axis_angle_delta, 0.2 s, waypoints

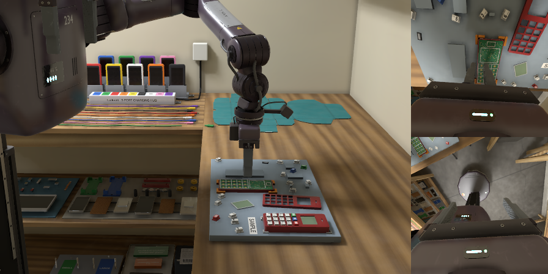R 229 -106 401, 0 0 -100, 0 -100 0, 110. L 458 258 53, 0 0 -100, 24 -97 0, 18. Base. Camera 697 -893 530, -27 91 -32, 96 29 0

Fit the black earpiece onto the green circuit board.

right position: 0.0 0.0 0.0; rotation: -0.26 -0.96 -0.02 0.1
left position: 0.6 5.1 0.0; rotation: -0.01 0.01 -1.00 4.0; gripper: 1.4
base: 0.0 -0.1 0.0
